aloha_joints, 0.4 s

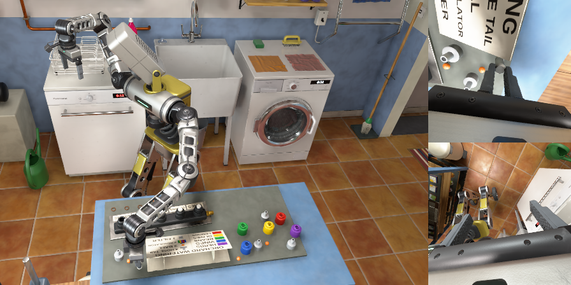R joints 19 133 17 111 -35 104 -152, 251 -316 418, 0 0 -100, 0 -100 0, 110. L joints 77 47 -71 44 -102 90 -44, 550 467 80, 0 0 -100, 64 77 0, 18. Torso joints 390. Base. Camera 991 1098 1316, -60 -46 -65, -66 75 8
[1.343, 0.815, -1.247, 0.765, -1.789, 1.566, -0.765, 0.16, 0.325, 2.327, 0.302, 1.940, -0.619, 1.814, -2.657, 1.00, 0.390, 0.000, 0.000, 0.000]

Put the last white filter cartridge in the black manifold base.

[1.360, 0.926, -1.233, 1.209, -1.747, 1.681, -0.699, 0.11, 0.324, 2.327, 0.302, 1.939, -0.619, 1.813, -2.657, 1.00, 0.390, 0.000, 0.000, 0.000]
